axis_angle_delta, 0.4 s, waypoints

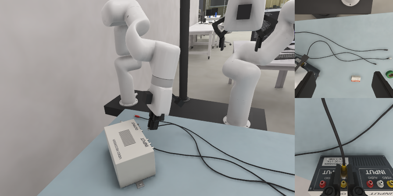R 436 51 914, 20 -17 -97, 65 76 0, 10. L 281 292 1165, 0 0 -100, 0 100 0, 89. Camera 910 303 1283, -78 -44 -44, -46 88 -7

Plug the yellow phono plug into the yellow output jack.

right position: 0.8 -0.8 0.0; rotation: 0.33 0.90 -0.28 0.4; gripper: 0.0
left position: 0.1 -0.1 0.0
